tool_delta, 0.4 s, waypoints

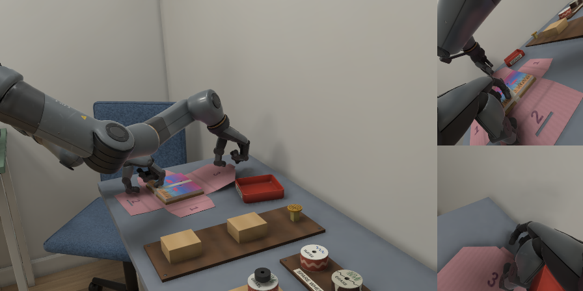R 9 488 1222, -10 99 -7, 85 12 51, 24, tips 17 19 108, 26 74 109, 6 44 75, -13 40 66. L -228 506 1124, 19 98 3, -96 19 -19, 24, tips 17 -18 108, 26 -74 109, 6 -44 75, -13 -40 67. Base. Camera 511, -2 33 95, 100 6 0

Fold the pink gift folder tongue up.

R497502528496501502501t500500501i500500500m500500500r500500500 L498501507498499500502t500500500i500498502m500500501r500501500 B500500500
